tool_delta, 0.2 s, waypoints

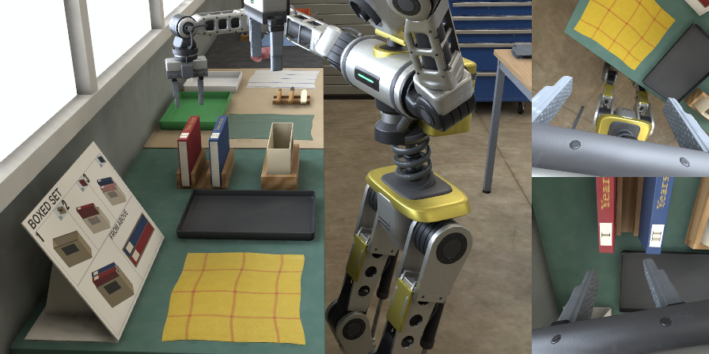R -229 559 1798, 0 100 -1, 98 0 18, 55. L -8 307 1260, 0 100 0, -32 0 95, 110. Base. Camera 826, -1 40 91, 100 3 0

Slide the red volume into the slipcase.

R525490517501501518500 L500500500 B500500500
